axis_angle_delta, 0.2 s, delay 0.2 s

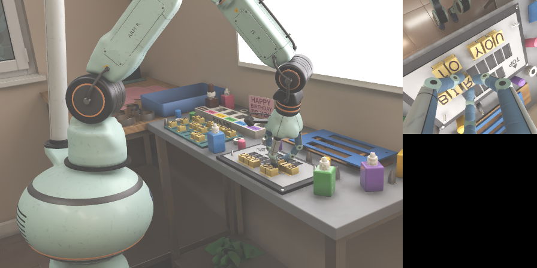R 368 -196 40, 3 33 -94, 85 49 20, 21, tips 0 -20 146, 13 7 144, -19 11 147. Base. Camera -303 -1029 471, 45 84 -31, 86 -50 -9

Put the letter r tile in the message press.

position: 0.0 -0.5 -0.3; rotation: 1.00 -0.03 0.00 7.1; gripper: 0.6; thumb: 0.0 0.3 -0.1; index: 0.0 0.0 0.0; middle: 0.5 -0.5 -0.2
base: 0.0 0.0 0.0
